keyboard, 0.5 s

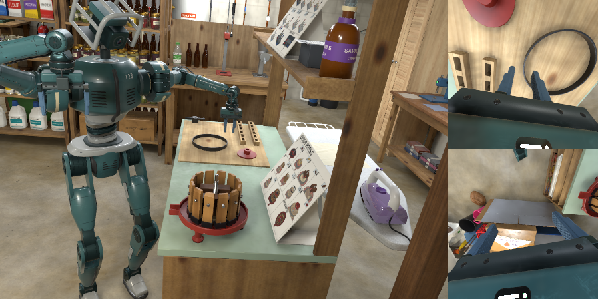R -451 389 1061, 0 100 0, 94 0 34, 110. L 92 701 1833, 0 100 -1, -100 0 -5, 33. Base. Camera 798, 4 41 91, 100 -9 0

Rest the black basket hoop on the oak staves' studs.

L> a1 f20
